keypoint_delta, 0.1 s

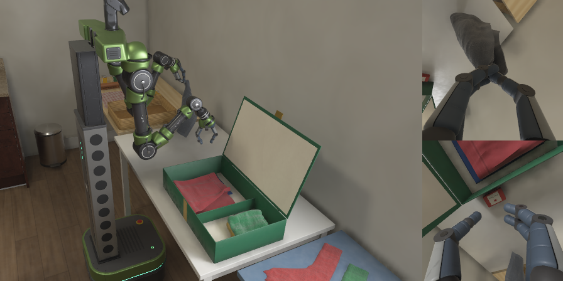R 18 966 1807, 1 100 1, -100 1 -8, 39, tips 0 -28 146, 12 27 147, -12 27 147. L -141 788 2295, 47 86 20, 39 -40 83, 0, tips 0 3 143, 12 2 145, -12 -10 145. Base. Camera 1185, 2 47 88, 100 -5 0

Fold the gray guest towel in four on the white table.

R500500500505500500496500499i500500500m500500500 L501511504495503501495503501t500475483i500520487m500522489 B500500500
